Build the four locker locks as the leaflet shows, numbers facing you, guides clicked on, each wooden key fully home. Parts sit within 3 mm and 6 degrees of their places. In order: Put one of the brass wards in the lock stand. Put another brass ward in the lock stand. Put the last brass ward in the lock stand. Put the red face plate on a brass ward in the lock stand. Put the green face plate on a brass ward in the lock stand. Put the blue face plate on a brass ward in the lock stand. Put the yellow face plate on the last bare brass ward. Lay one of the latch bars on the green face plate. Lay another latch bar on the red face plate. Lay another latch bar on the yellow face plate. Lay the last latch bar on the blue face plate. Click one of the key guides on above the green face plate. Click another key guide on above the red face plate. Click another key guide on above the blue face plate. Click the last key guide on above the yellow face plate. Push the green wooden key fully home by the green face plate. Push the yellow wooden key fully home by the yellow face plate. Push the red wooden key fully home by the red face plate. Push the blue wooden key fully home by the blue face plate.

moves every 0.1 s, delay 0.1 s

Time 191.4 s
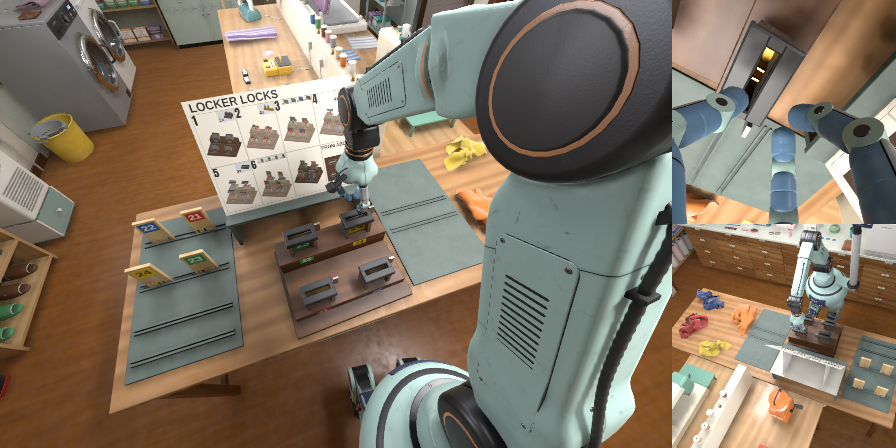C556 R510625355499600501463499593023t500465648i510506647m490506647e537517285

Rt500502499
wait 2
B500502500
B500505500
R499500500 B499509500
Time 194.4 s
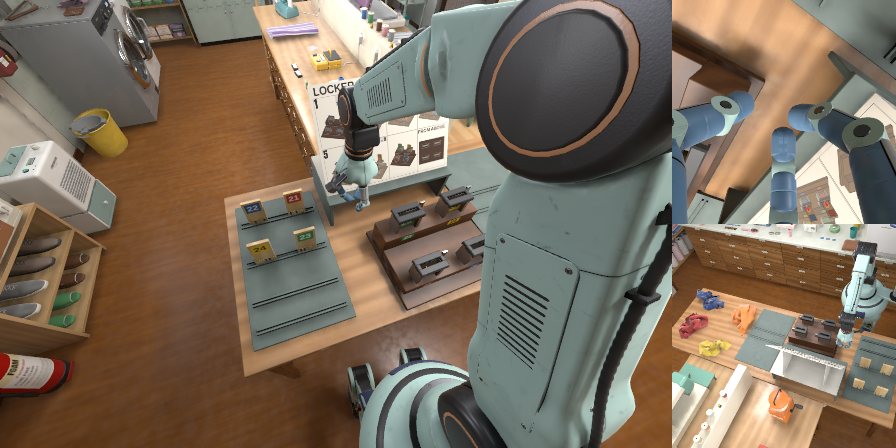C556 R510625355499600501463499593021t500468647i510506647m490506647e539517285

B499510500
B500506500
hold
hold
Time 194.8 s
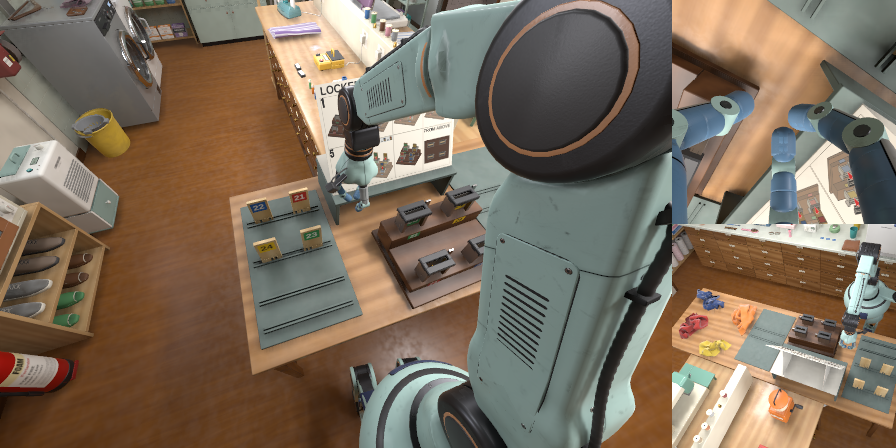C556 R510625355499600501463499593021t500468647i510506647m490506647e538517285

hold
hold
hold
R488505497
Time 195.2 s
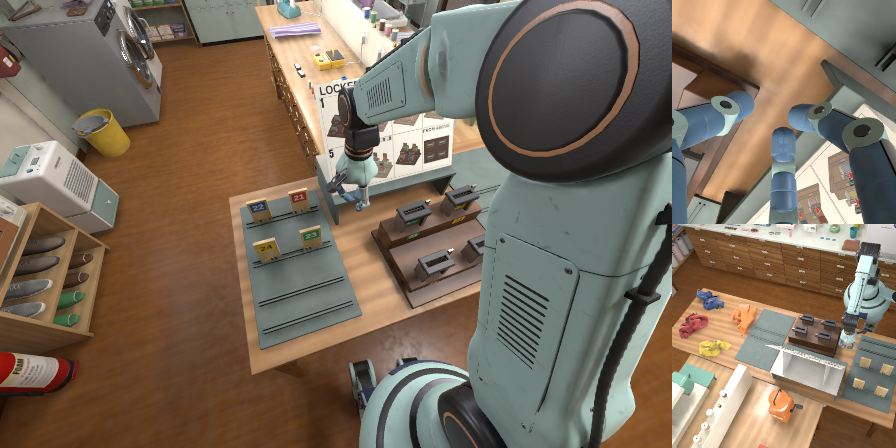C556 R510625355499600501463499593021t500468647i510506647m490506647e537517285

R476511494500501500500
R465517491500502499500
R458520489500502499500
R455522488500502500500
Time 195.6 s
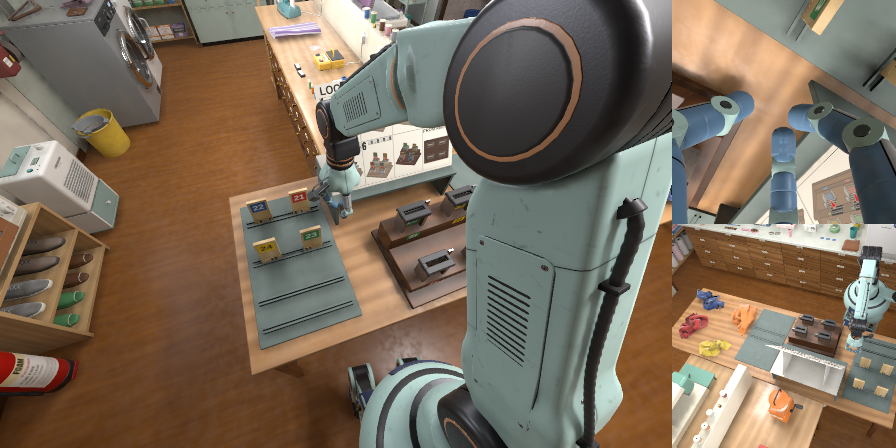C556 R498631351500600501465500594021t500468647i510506647m490506647e533519287

R456521489500502500500
R466516491500502500500
R474512493
R487506497
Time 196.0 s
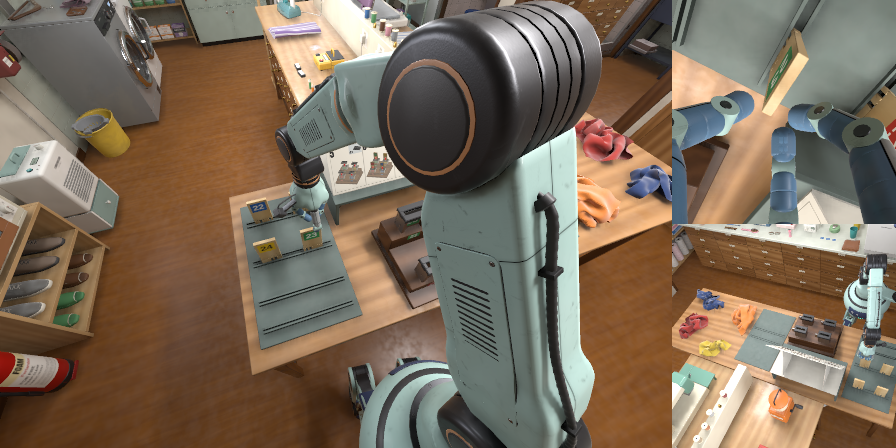C556 R480639346501600501468500595021t500468647i510506647m490506647e522524291

R496502499
hold
hold
hold
hold
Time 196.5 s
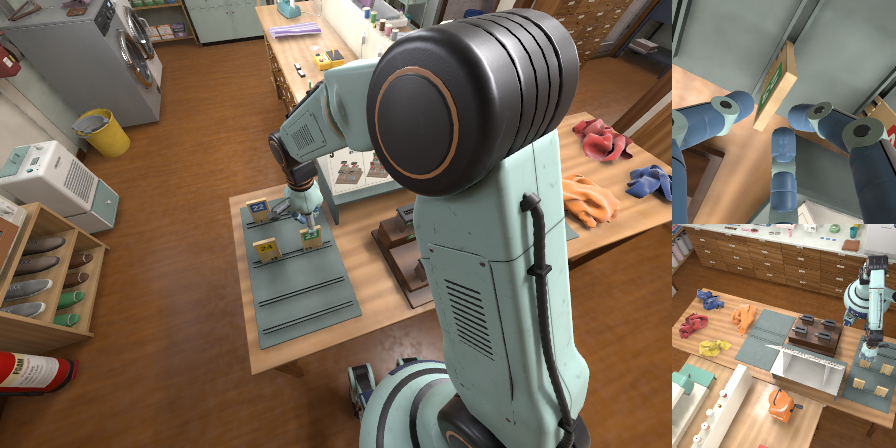C556 R479640346500600501468500595021t500468647i510506647m490506647e521525291

R501500500
hold
hold
hold
R500508501499501500500
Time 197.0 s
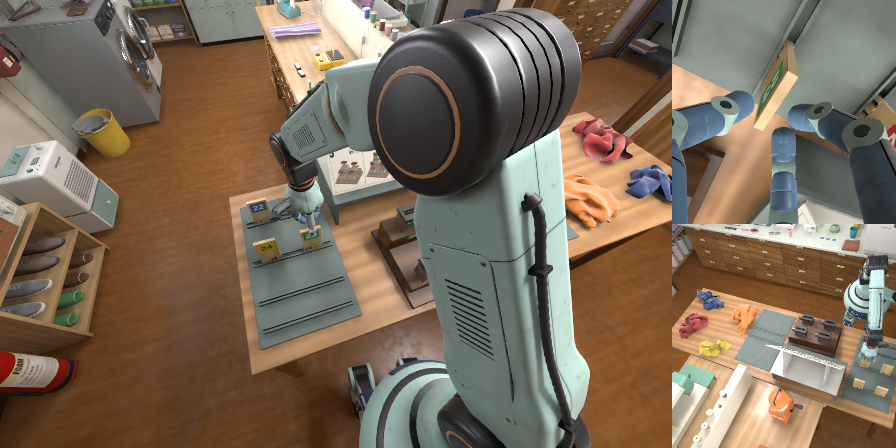C556 R479640346500600501468500595021t500468647i510506647m490506647e521525291

R500516502
R500518501
R501516498
R501509497
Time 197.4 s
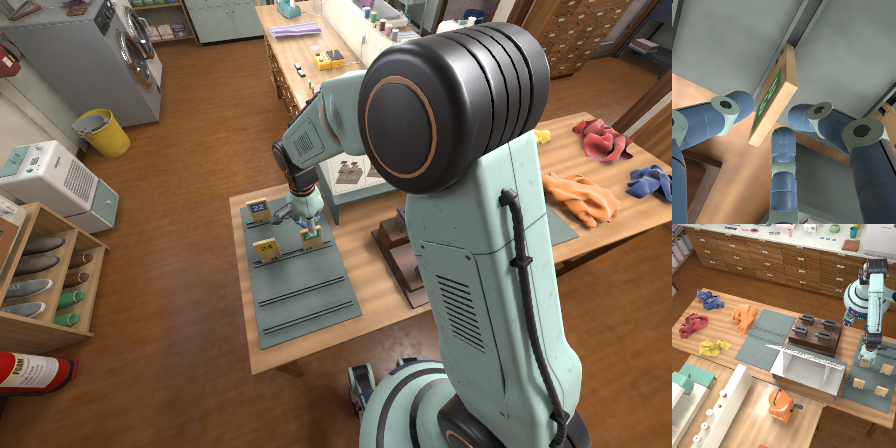C556 R479646346500600500469501595021t500468647i510506647m490506647e520527293

hold
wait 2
Rt500504502i494496497m507497497
Rt500505502
hold
